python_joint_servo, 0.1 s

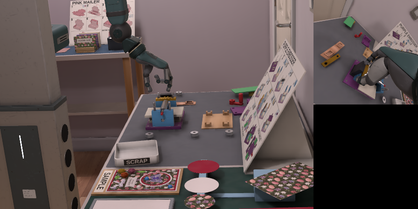R joints 91 43 133 -34 -1, 68 -433 101, -1 -1 -100, 0 -100 1, 31, tips 15 15 124, 15 78 125, 6 44 74. Torso joints 755. Base. Camera -1649 -796 591, 93 20 -30, 19 -98 -8
arm.servo_j([1.586, 0.754, 2.329, -0.598, -0.024])
arm.gripper.move(0.031)
arm.move_thumb(0.015, 0.015, 0.124)
arm.move_index(0.015, 0.078, 0.125)
arm.move_middle(0.006, 0.044, 0.074)
torso.move(0.755)
base.move(0.000, 0.000, 0.000)

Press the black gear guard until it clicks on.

arm.servo_j([1.588, 0.768, 2.336, -0.610, -0.008])
